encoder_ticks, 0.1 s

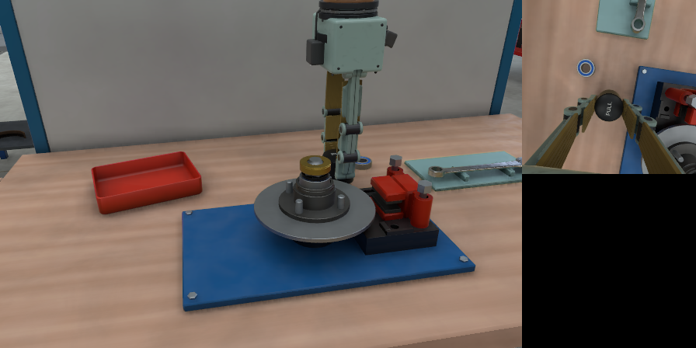R joints 35 56 72 0 52 -125, 819 -550 53, 0 0 -100, -100 -1 0, 57. Torso joints 144. Camera 144 -305 372, 89 -14 -44, -16 -99 -3
2445,2688,2864,2049,2643,620,57,144

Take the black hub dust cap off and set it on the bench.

2445,2693,2869,2049,2630,620,51,145
